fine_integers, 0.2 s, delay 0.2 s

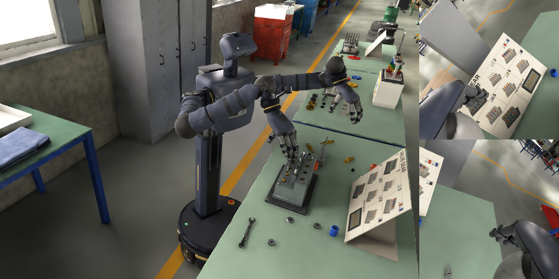R 596 -194 1259, 0 0 -100, 100 0 0, 96, tips 15 -12 123, 21 106 124, 4 106 125, -13 107 122, -28 104 102. L 544 235 1246, 0 0 -100, -100 0 0, 96, tips 15 12 123, 21 -106 124, 4 -106 125, -13 -107 122, -28 -104 102. Base. Camera 1159 -907 1823, -69 49 -53, 57 82 3
59574,-19376,125896,-22198,-22194,16,9600,1494,-1207,12305,2111,10565,12424,395,10633,12532,-1254,10669,12163,-2814,10436,10223,54432,23520,124614,22216,-22187,-17,9600,1507,1200,12308,2107,-10566,12423,400,-10620,12530,-1251,-10691,12154,-2811,-10438,10222,0,0,0

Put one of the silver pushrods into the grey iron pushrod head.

59616,-19411,125860,-22213,-22196,10,9600,1492,-1200,12307,2113,10562,12425,393,10631,12533,-1256,10665,12164,-2815,10434,10224,54482,23498,124592,22221,-22190,-6,9600,1507,1200,12308,2107,-10566,12423,400,-10620,12530,-1251,-10691,12154,-2811,-10438,10222,-34,10,1982
